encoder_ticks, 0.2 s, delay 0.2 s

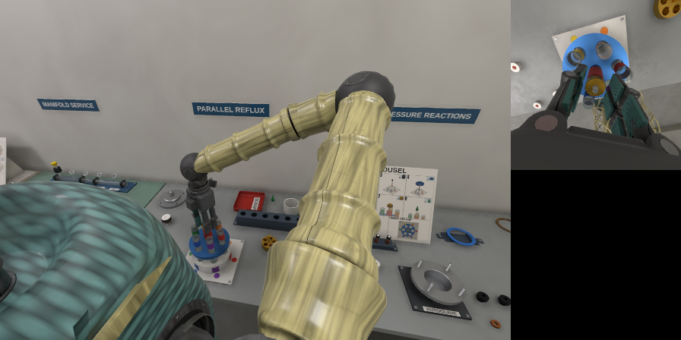R joints 108 11 64 116 -82 -63 -58, 535 141 191, -1 0 -100, -40 -92 0, 38. Torso joints 747. Base. Camera 24 -238 789, 79 29 -54, 32 -95 -4
3274,2173,2778,3364,1113,1333,1388,38,747,0,0,2048

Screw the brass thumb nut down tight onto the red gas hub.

3253,2180,2799,3363,1098,1306,845,39,747,0,0,2048
